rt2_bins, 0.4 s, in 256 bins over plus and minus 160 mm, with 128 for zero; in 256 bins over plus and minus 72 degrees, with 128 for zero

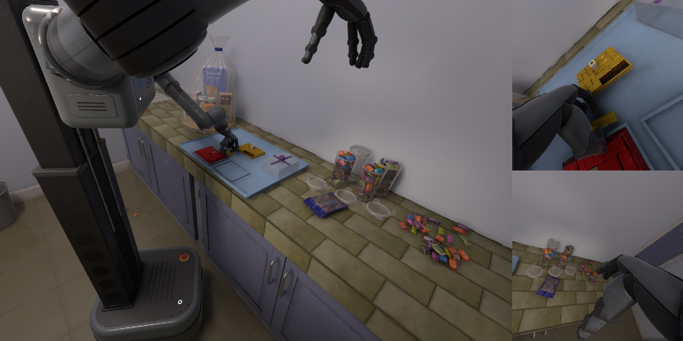R 566 -205 1292, 1 0 -100, 100 0 1, 96, tips 17 -11 123, 29 104 124, 6 105 125, -18 105 121. L 388 342 768, -19 -8 -98, -78 -59 20, 12, tips 17 -26 108, 26 -66 109, 6 -44 75, -13 -41 66. Base. Camera 304 -714 1345, 19 82 -54, 98 -17 8

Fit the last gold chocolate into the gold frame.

0 128 128 128 128 128 128 0 128 128 128 128 128 128 128 128 128 128 128 128 128 128 127 128 128 128 240 128 124 128 127 132 128 128 128 128 128 128 128 128 128 128
